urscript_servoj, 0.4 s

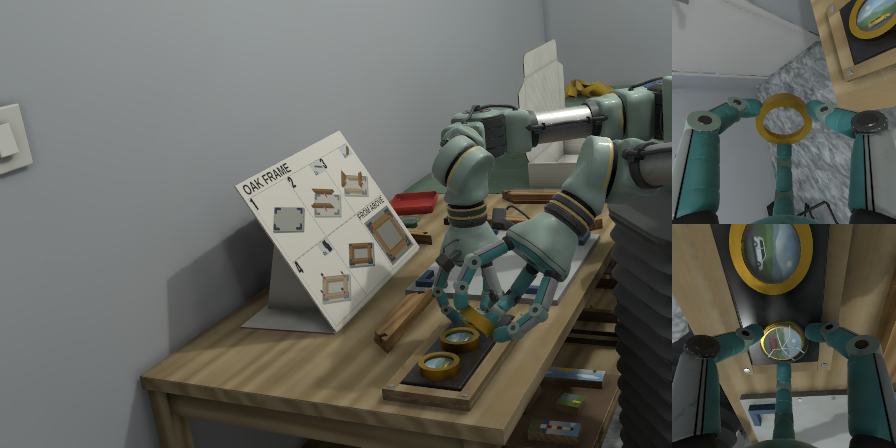R joints 92 6 -88 81 -126 113 -72, 508 41 30, 0 0 -100, 35 -94 0, 49, tips 0 -33 147, 29 17 147, -27 16 147. L joints 122 57 -120 127 74 -84 160, 563 309 139, 75 14 -65, -31 -79 -53, 52, tips 0 34 146, 30 -17 146, -29 -16 146. Torso joints 250. Base. Camera 801 1250 571, -7 -96 -29, -98 11 -14
servoj([1.5975, 0.0989, -1.5274, 1.4212, -2.2053, 1.9778, -1.2505]) # right
rq_move(167) # right
set_thumb([0.000, -0.033, 0.147]) # right
set_index([0.029, 0.017, 0.147]) # right
set_middle([-0.027, 0.016, 0.147]) # right
servoj([2.1230, 0.9911, -2.0980, 2.2174, 1.2961, -1.4621, 2.7998]) # left
rq_move(162) # left
set_thumb([0.000, 0.034, 0.146]) # left
set_index([0.030, -0.017, 0.146]) # left
set_middle([-0.029, -0.016, 0.146]) # left
set_torso([0.250])
set_base([0.000, 0.000, 0.0000])

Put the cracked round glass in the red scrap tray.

servoj([1.6077, 0.0993, -1.5253, 1.4202, -2.1991, 1.9841, -1.2546]) # right
rq_move(197) # right
set_thumb([0.000, -0.022, 0.144]) # right
set_index([0.017, 0.010, 0.143]) # right
set_middle([-0.015, 0.009, 0.142]) # right
rq_move(188) # left
set_thumb([0.000, 0.013, 0.138]) # left
set_index([0.004, 0.000, 0.133]) # left
set_middle([-0.002, -0.002, 0.134]) # left
set_base([0.000, 0.000, 0.0004])
